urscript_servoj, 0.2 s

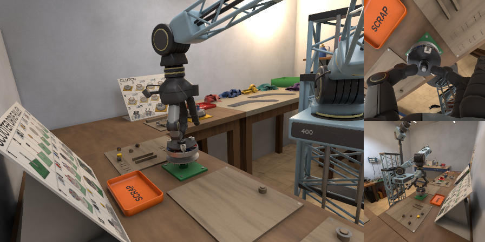R joints -27 56 -88 115 59 75 63, 541 -291 108, 0 0 -100, -83 -56 0, 27, tips 0 -26 158, 30 123 158, 0 24 161, -30 119 162. Torso joints 389. Base. Camera 950 187 321, -64 -73 -26, -73 67 -9
servoj([-0.4729, 0.9769, -1.5390, 1.9999, 1.0273, 1.3154, 1.1008])
rq_move(209)
set_thumb([0.000, -0.026, 0.158])
set_index([0.030, 0.123, 0.158])
set_middle([0.000, 0.024, 0.161])
set_ring([-0.030, 0.119, 0.162])
set_torso([0.389])
set_base([0.000, 0.000, 0.0000])

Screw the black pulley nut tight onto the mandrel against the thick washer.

servoj([-0.4654, 0.9051, -1.4789, 1.9980, 0.9696, 1.2467, 0.7461])
rq_move(208)
set_index([0.030, 0.124, 0.158])
set_middle([0.000, 0.024, 0.160])
set_ring([-0.030, 0.124, 0.158])
set_base([0.000, 0.000, -0.0002])
